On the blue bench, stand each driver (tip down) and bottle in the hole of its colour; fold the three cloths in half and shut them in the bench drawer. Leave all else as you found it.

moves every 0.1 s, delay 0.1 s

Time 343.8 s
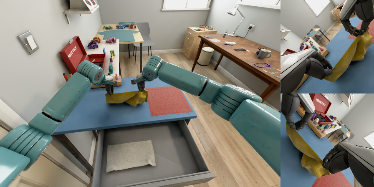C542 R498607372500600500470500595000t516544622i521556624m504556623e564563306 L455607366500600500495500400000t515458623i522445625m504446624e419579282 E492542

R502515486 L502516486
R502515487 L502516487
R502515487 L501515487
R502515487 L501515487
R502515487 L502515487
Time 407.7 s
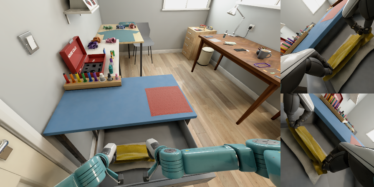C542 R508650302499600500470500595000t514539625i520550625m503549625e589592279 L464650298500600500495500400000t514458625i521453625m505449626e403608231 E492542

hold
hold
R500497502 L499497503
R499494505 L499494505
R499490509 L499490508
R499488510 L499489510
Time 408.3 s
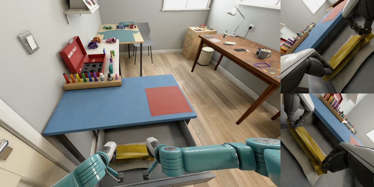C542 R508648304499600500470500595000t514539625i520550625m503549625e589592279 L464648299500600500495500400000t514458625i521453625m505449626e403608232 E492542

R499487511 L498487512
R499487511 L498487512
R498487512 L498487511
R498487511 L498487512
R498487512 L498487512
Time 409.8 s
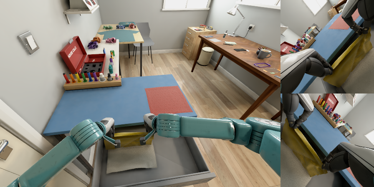C542 R506628322499600500470500595000t514539625i520550625m503549625e587582290 L462628317500600500495500400000t514458625i521453625m505449626e405603250 E492542

R498486510 L499486510
R498486510 L499486510
R499486510 L499486509
R499489508 L498488507
R499492506 L499492505
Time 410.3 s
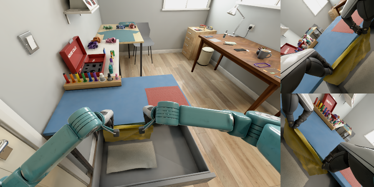C542 R505620328499600500470500595000t514539625i520550625m503549625e585578293 L461620322500600500495500400000t514458625i521453625m505449626e407600256 E492542

R500495503 L500496503
hold
hold
hold
hold
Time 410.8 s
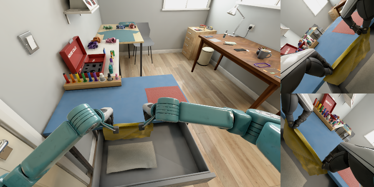C542 R505619329499600500470500595000t514539625i520550625m503549625e585577294 L461619323500600500495500400000t514458625i521453625m505449626e407600257 E492542

hold
hold
hold
hold
hold
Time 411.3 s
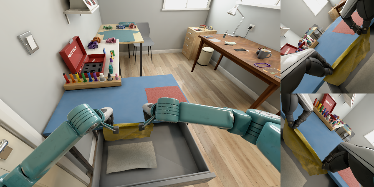C542 R505619329499600500470500595000t514539625i520550625m503549625e585577294 L461619323500600500495500400000t514458625i521453625m505449626e407600257 E492542

hold
hold
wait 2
R500501503 L499502502
R500503505 L499504505
R499505507 L499507508
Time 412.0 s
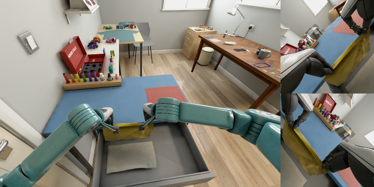C542 R505619329499600500470500595000t514539625i520550625m503549625e585577294 L461619323500600500495500400000t514458625i521453625m505449626e407600257 E492542

R499506509e498497502 L499508509
R499506510 L498509509
R500506509 L498510508
R500508504 L499511504
R500509501 L500511501
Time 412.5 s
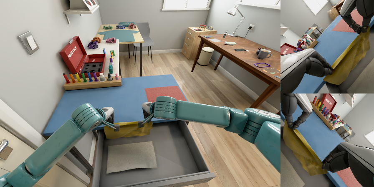C542 R505623334500600499470500595000t514539625i520550625m503549625e584577294 L460624328500600500495500400000t514458625i521453625m505449626e408600257 E492542

R500509498 L500510498
R501508495 L500509495
R501507493 L501508493
R502506491 L501507491
R502506490 L501506490
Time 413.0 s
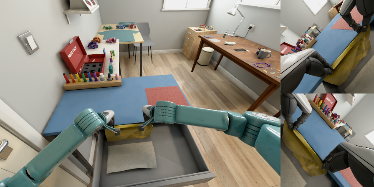C542 R505627332499600500470500595000t514539625i520550625m503549625e585579293 L461629326500600500496500400000t514458625i521453625m505449626e407602254 E492542

R502506490 L501506490
R502506491 L501506490
R501507491 L501506491
R501508492500500499500 L501506493
R501509493 L500507494
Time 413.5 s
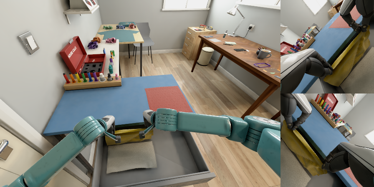C542 R505630327499600500470500595000t514539625i520550625m503549625e586581291 L461632321500600500495500400000t514458625i521453625m505449626e406603250 E492542

R501510494 L500506494e496500497
R501510493 L501506494
R501509493 L501506494
R501508493 L501506494
R501507492 L501506492
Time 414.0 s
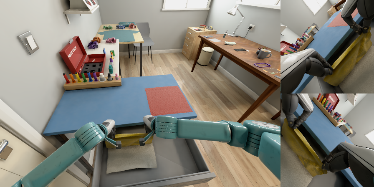C542 R506635324500600500470500595000t514539625i520550625m503549625e586584289 L462635318500600500495500400000t514458625i521453625m505449626e405604248 E492542

R502506490 L501505491
R502505489 L501505490
R502505490 L501505489
R501506490 L501506489
R501507490e503502497 L501507489
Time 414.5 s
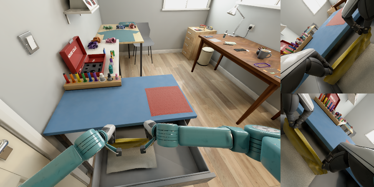C542 R507638319500600500470500595000t514539625i520550625m503549625e587586286 L462638313500600500495500400000t514458625i521453625m505449626e405605244 E492542

R502508489e503502497 L501508489
R502509489 L501508490
R502510489 L502509489
R502510489 L502510489
R501509490 L501510490
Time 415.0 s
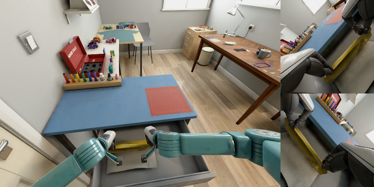C542 R507643312500600500470500595000t514539625i520550625m503549625e588589283 L463642307500600500495500400000t514458625i521453625m505449626e404607238 E492542

R501510491 L501510491
R501511491 L501511492
R502511491 L501511491
R502511491 L501511492
R501510492 L501511492
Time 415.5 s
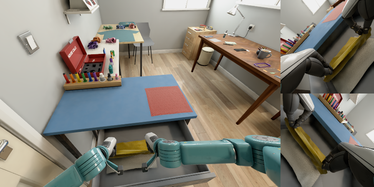C542 R508648308500600500470500595000t514539625i520550625m503549625e589591281 L464647303500600500495500400000t514458625i521453625m505449626e404608235 E492542

R501510492 L500510493
R501509493 L500509493
R501509494 L501509494
R501509494 L501509495
R501509494 L500509494
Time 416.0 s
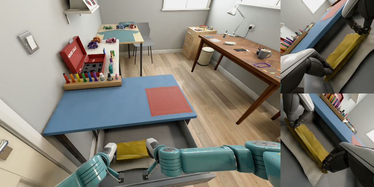C542 R508653304500600500470500595000t514539625i520550625m503549625e589593278 L464653299500600500495500400000t514458625i521453625m505449626e404609231 E492542

R501509494 L500509494
R501507495e500500499 L500507496
R501505497 L501505497
hold
L500501499
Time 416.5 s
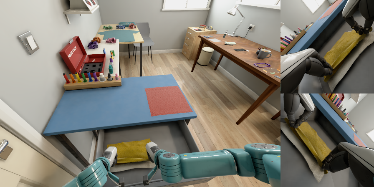C542 R509657301500600500470500595000t514539625i520550625m503549625e589595276 L464657297500600500495500400000t514458625i521453625m505449626e404609228 E492542

R500500500
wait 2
R500497503 L499497502
R500494506 L499495504
R499491509 L498491506
R499489510 L498489507
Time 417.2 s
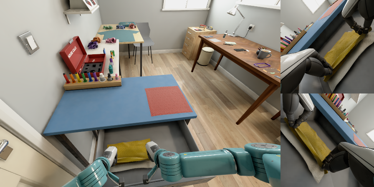C542 R509656303500600500470500595000t514539625i520550625m503549625e589594277 L464656297500600500495500400000t514458625i521453625m505449626e404609229 E492542

R499487512 L498488508e497497511
R500487513 L498488509
R499488513 L497488510
R499488512 L498487511
R499487512 L498487512
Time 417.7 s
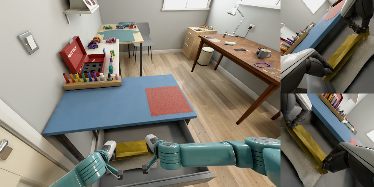C542 R508649308500600500470500595000t514539625i520550625m503549625e589591280 L463650301500600500495500400000t514458625i521452625m505449626e403608233 E492542

R499487513 L498487512
R499488513 L498487512
R499488512 L498488512
R499488512e499491509 L498488512
R499488512 L498489512
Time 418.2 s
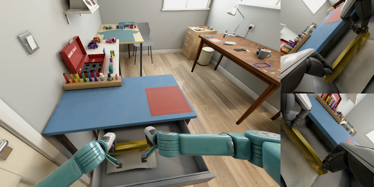C542 R507642315500600500470500595000t514539625i520550625m503549625e588587285 L462642308500600500495500400000t514458625i521452625m505449626e404606240 E492542

R499489512 L498489512
R499490512 L498490512
R499491511 L497491512
R499492511 L497492511
R499492511 L498492510
